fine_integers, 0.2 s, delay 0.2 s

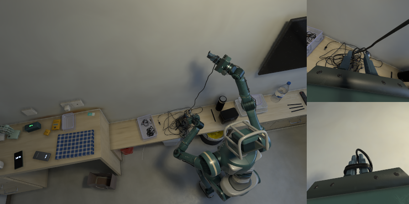R 558 2 1008, 84 49 23, -12 -25 96, 9. L 547 93 269, 83 0 -56, 1 -100 0, 36. Base. Camera -151 631 1998, 48 -15 -86, -40 -91 -7
55774,193,100762,9095,13393,18504,872,54688,9337,26869,-27765,-101,-14666,3605,0,0,0

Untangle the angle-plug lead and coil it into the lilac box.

55751,171,100775,9097,13406,18489,0,50138,9434,24076,-26792,-599,-15871,3305,5,12,0
